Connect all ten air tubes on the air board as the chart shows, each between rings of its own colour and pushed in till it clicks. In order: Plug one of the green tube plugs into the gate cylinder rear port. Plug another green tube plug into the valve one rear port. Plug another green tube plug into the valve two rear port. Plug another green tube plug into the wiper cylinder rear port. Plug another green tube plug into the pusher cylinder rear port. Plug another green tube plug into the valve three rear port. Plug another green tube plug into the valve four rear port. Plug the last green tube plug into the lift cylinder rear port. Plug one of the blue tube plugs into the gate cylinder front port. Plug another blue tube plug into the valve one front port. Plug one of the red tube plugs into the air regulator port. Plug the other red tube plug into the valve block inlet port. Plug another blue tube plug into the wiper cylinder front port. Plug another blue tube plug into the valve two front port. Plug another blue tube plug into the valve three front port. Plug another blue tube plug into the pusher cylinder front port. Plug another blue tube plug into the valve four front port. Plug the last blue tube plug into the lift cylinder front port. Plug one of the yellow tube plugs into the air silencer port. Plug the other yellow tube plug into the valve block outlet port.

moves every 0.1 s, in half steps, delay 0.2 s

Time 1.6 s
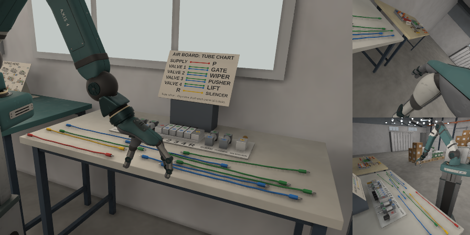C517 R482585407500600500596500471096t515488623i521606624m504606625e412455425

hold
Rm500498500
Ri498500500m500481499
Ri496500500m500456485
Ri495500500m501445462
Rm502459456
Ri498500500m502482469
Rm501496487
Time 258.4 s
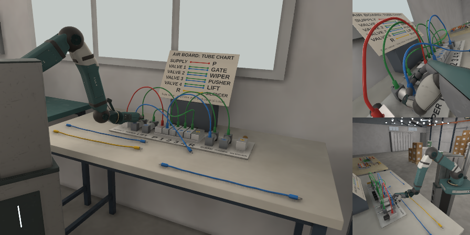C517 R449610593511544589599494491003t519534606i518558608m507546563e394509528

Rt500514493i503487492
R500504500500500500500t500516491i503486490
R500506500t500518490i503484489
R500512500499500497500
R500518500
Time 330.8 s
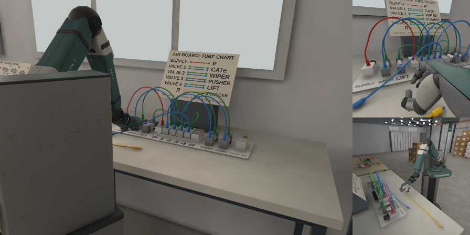C517 R444610550470575559585494552009t518529607i518564608m506543574e426494469

B500500558
B500500564
R498500499 B500500569
B500500574
B500500578
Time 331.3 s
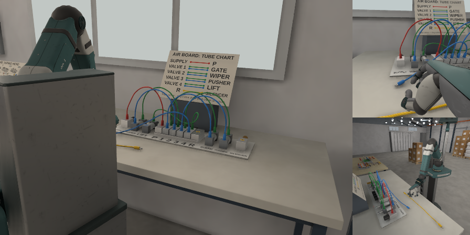C517 R411611552457575551572494569009t518529607i518564608m506543574e411494469

R499498502500500500500 B500500579
B500500579
R498500499 B500500578
B500500576
B500500572
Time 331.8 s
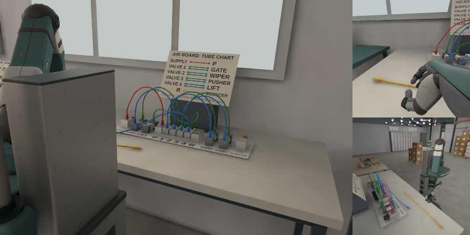C517 R363610542443575534545494589009t518529607i518564608m506543574e392494464

B500500566
R502500501 B500500560
B500500552
B500500544
B500500534
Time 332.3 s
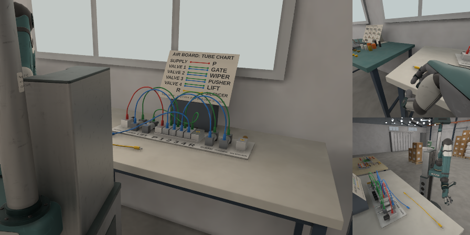C517 R335610528437575521525494596009t518529607i518564608m506543574e378494457

B500500524
R502500501 B500500514
B499500504
B493500497
B484500491
